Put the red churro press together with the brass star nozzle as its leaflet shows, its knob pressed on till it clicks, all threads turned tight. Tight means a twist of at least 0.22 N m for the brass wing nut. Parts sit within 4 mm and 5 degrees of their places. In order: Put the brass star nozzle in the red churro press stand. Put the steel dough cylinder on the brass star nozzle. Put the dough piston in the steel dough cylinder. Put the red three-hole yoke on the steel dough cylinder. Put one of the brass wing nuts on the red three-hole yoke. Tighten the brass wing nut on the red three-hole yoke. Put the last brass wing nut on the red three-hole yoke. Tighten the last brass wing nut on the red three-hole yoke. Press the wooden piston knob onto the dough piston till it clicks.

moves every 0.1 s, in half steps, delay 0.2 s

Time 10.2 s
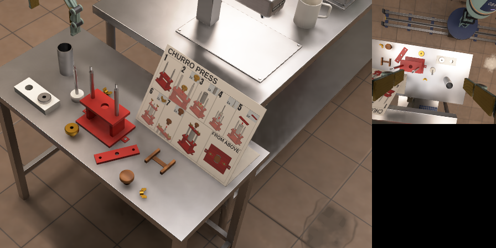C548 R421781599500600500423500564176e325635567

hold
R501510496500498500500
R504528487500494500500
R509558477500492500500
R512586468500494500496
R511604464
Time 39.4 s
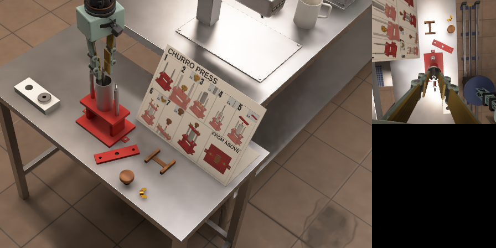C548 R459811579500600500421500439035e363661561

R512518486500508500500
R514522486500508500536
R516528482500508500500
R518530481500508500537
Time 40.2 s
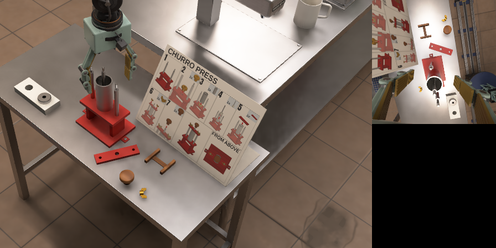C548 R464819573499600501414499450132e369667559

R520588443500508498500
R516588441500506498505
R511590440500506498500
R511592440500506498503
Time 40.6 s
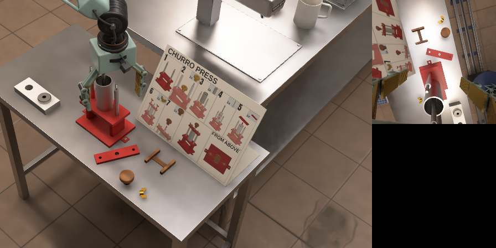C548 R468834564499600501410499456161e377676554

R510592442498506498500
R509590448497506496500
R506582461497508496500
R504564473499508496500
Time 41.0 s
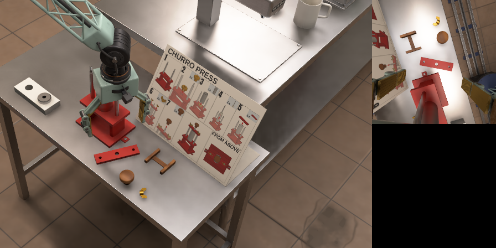C548 R471852552498600501409499460168e386687547

R502536488500506498500
hold
R500500500498500498500
hold
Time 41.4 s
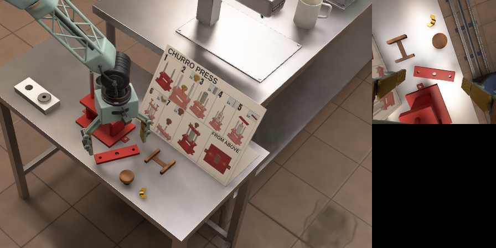C548 R472866546499600501407500464168e392695544

hold
R500520500
R500540500
R500554500
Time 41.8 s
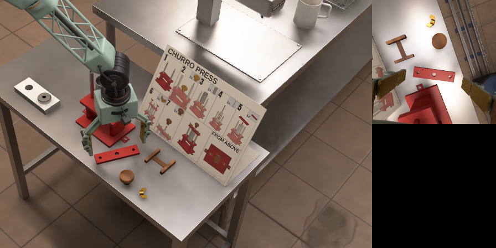C548 R472866546500600500407500464168e391695544

R500544500
R500526500
R500510500
hold
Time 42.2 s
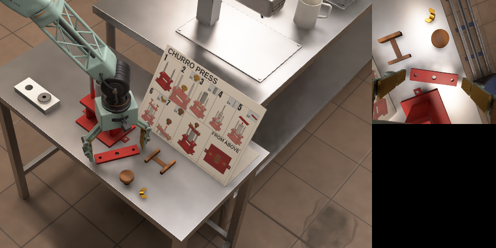C548 R472875546499600500407499464168e395701544

R498500500500500498460
R500500500500500500460
R500498500500500500460
R502500500500500500460
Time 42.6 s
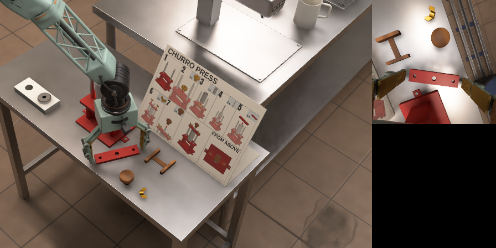C548 R472876546500600500407500464168e395702544

R500500500500500500460
R500500500500500500490
R500500500500500500490
R500500500500500500490
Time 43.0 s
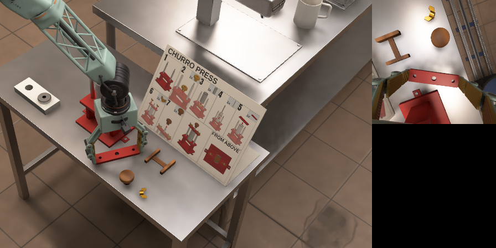C548 R472876546500600500407500464149e395702544

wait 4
R498472502500504500500
R494440503500510500500
R491408505500520500500
R489398508500528500500
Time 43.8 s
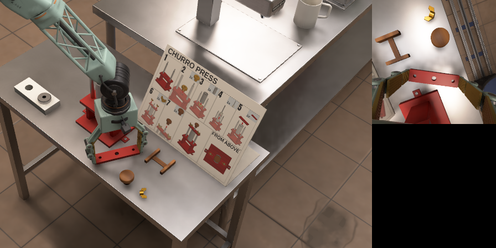C548 R472875546500600500406500465149e394701544

R486394512500534502500
R484392514500534502500
R483394521501532504500
R481396525501532504500
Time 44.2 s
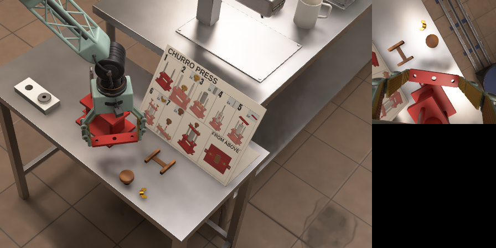C548 R469855547502600500401501483149e386686545

R480398531500532502500
R479400533500530502500
R479400537500530502500
R481400539501530504500
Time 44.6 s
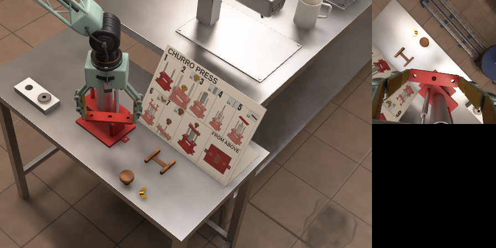C548 R466833552501600500400501507149e375672548

R482404545501532504500
R483410553500534502500
R486424569500536502500
R491442578500536502500
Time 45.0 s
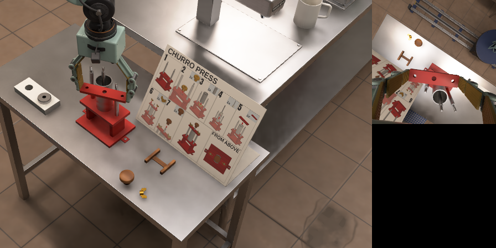C548 R461813560501600500404501528149e364661552

R496470571500534502500
R498492553502532502500
R498510531502526502500
R500518514504520499500
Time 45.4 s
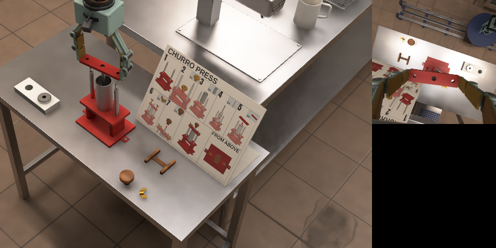C548 R459801574500600499415501552149e358657559

R501514504502512500500
hold
hold
R500500500
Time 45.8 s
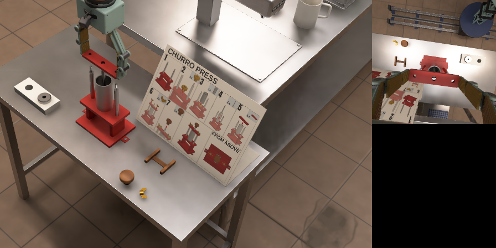C548 R459804578500600500424500565149e360658561

R500502502
R500514502
R500528502
R500538500
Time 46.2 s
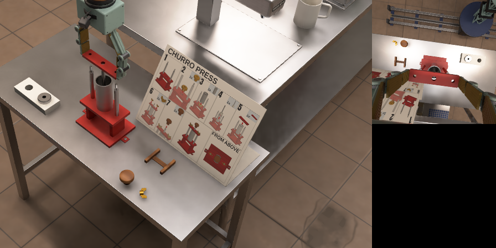C548 R459804579500600500424500565149e360658561

R500536500
R500522500
hold
hold
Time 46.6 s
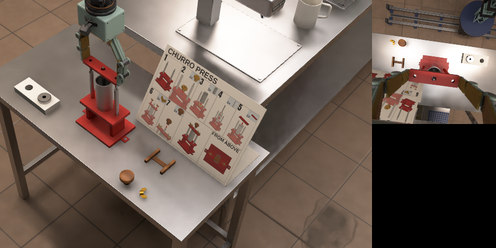C548 R459811579499600500424500565149e362661562

hold
R500510500
R500522500
R500528500
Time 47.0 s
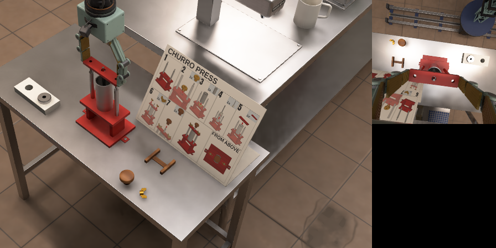C548 R459812579500600500424500565149e363661562

R498526500
R498524500
R500524500
hold
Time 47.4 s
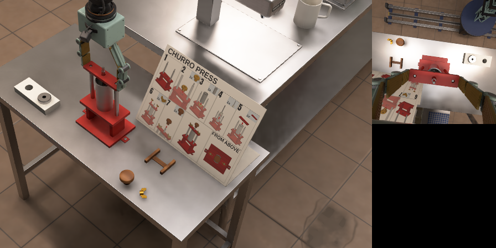C548 R459817579500600500424500565149e365663562

R500504498
hold
hold
R500502500
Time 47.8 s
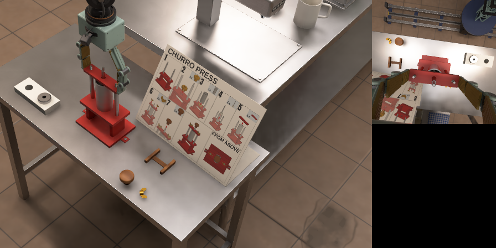C548 R459820579500600500424500565149e366665562

R500506500500500500514
hold
hold
hold
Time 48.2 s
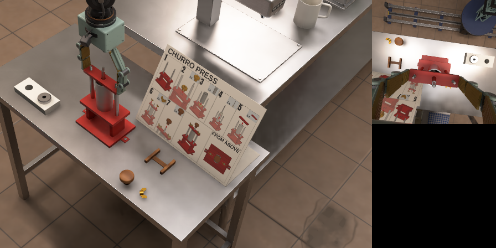C548 R459821579500600500424500565149e366665562

hold
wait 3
R503482504
R505466507
R511464519
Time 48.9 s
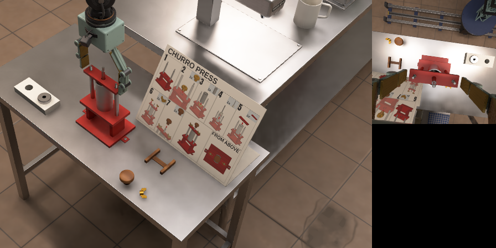C548 R459821579500600500424500565163e366665562

R517480532500500500493
R528504553
R532524568500500500470
R529546575
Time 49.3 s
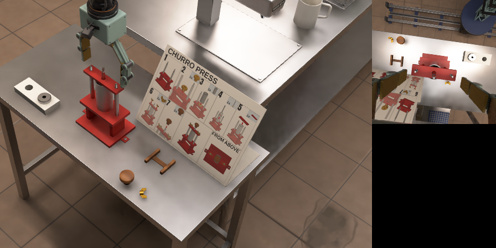C548 R461815582500600500424500565163e365664564

R517560572500502498465
R501564564502502498500
R492566560502502498463
R483570553
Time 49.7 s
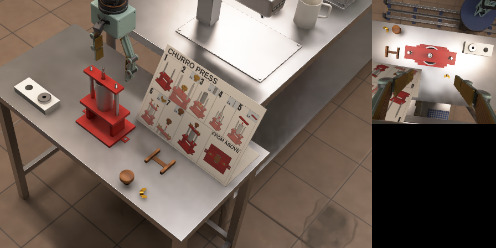C548 R466822596499600499424500565124e372673573

R477574552502500498468
R473580550
R473584552502500498481
R473592550
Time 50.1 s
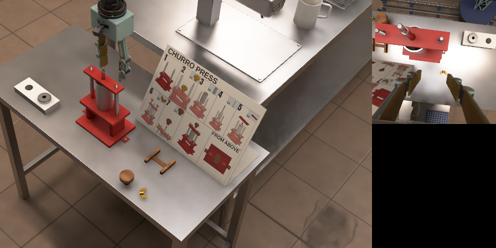C548 R464837608500600499425500566078e375680581

R480594543
R486584528502500500500
R492566513
R497538505
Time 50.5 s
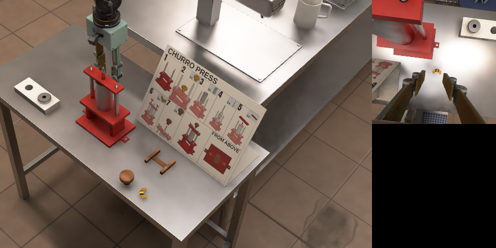C548 R459855618500600499425501566059e379689589

hold
hold
hold
R500516500502502500500
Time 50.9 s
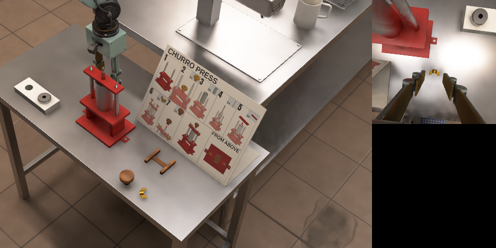C548 R458864620500600499425500566059e382694591

R500534500
R500544500
R500536500
R500518500
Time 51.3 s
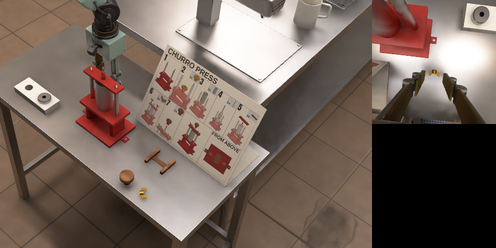C548 R458867620500600500425500567059e383696591

hold
hold
R500500500500500500460
R500500500500500500460
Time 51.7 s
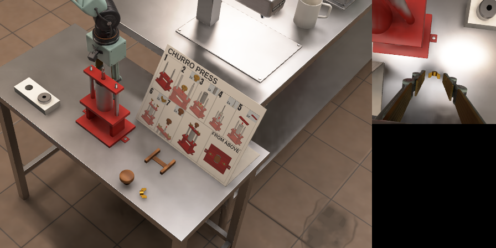C548 R458872620500600500425500567059e385699592

R500500500500500500460
hold
R500500500500500500460
R500500500500500500490
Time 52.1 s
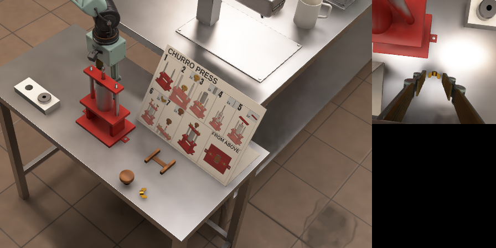C548 R458872620500600500425500567048e384699592

R500500500500500500490
R500500500500500500490
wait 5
R502468500502500500500
R504432497506498499500
R505398491518494497500
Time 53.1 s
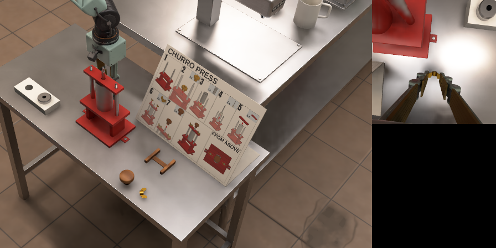C548 R458872620500600500425500567036e384699592

R506394487528490496500
R510400482536488495500
R512408482538486495500
R517420479539486492500
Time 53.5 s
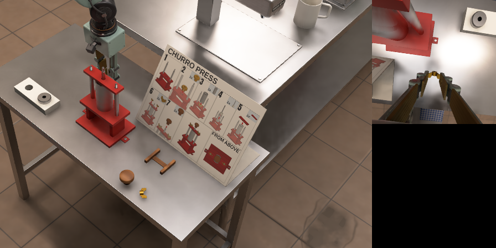C548 R458855619503599510423496564036e378686584

R523426474541486492500
R534432467541488490500
R543436459541488488500
R554440452540488486500
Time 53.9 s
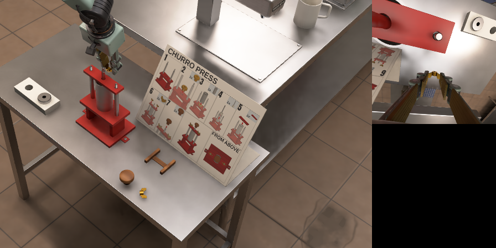C548 R461838614507594535417486554036e374675568

R560446443542488486500
R560454439542490486500
R557458435542490484500
R545460433540492482500
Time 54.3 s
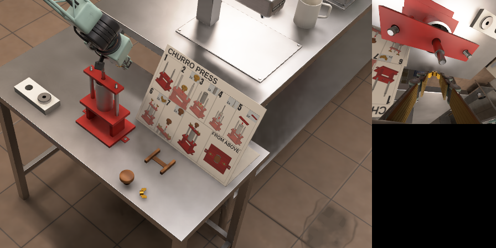C548 R471825605511581558411481542036e377675550

R533466433540492482500
R514470431540494482500
R498472428542494480500
R479470424542494480500
